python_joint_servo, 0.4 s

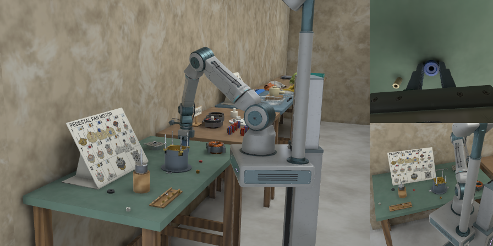R joints 31 47 -24 107 34 33 -54, 378 -381 835, 0 -1 -100, -39 -92 1, 29. Torso joints 549. Base. Camera 417 1822 1450, -2 -98 -21, -100 1 1
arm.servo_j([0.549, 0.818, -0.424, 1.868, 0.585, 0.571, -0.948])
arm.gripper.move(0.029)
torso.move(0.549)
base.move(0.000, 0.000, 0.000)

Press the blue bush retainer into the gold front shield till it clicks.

arm.servo_j([0.513, 0.749, -0.465, 1.884, 0.545, 0.625, -0.913])
arm.gripper.move(0.000)
